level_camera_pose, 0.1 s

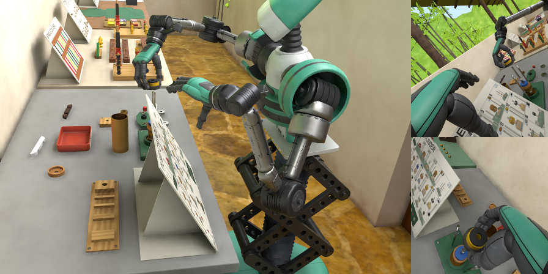R -151 474 1284, 22 96 -18, -65 0 -76, 44, tips 16 16 124, 24 76 125, 6 75 125, -10 42 57, -21 41 52. L -15 419 979, -40 80 45, 53 60 -59, 96, tips 15 12 123, 21 -106 124, 4 -106 125, -13 -107 122, -28 -104 102. Base. Camera 1536, 3 46 89, 100 -7 0
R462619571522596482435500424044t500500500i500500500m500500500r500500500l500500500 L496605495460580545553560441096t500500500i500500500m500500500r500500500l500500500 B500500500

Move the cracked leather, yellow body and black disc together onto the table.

R455620574521596482435500424029t501520497i499490499m500491498r499501499l500500499
